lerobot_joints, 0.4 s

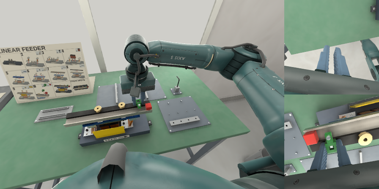R joints 88 26 -82 109 -89 98 -98, 393 -56 162, 1 0 -100, -1 100 0, 21. L joints 125 88 -104 117 101 -108 5, 329 412 235, 0 0 -100, -43 -90 0, 11. Torso joints 378. Base. Head -11 45. Camera 107 -16 489, 70 -14 -71, -19 -98 0
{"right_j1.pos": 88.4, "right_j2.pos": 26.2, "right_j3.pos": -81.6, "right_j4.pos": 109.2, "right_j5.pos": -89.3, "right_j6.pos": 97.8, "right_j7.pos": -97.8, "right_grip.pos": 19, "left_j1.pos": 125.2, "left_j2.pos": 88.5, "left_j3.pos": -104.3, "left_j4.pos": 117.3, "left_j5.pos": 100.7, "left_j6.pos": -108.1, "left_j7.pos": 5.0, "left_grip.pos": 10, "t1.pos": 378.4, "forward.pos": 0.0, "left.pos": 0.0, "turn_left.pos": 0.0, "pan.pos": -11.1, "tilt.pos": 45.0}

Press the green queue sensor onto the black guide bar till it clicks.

{"right_j1.pos": 88.7, "right_j2.pos": 25.9, "right_j3.pos": -81.4, "right_j4.pos": 108.9, "right_j5.pos": -88.4, "right_j6.pos": 98.4, "right_j7.pos": -97.7, "right_grip.pos": 10, "left_j1.pos": 125.3, "left_j2.pos": 88.4, "left_j3.pos": -104.2, "left_j4.pos": 117.2, "left_j5.pos": 100.8, "left_j6.pos": -108.2, "left_j7.pos": 5.0, "left_grip.pos": 10, "t1.pos": 378.0, "forward.pos": 0.1, "left.pos": 0.0, "turn_left.pos": 0.0, "pan.pos": -11.1, "tilt.pos": 45.0}
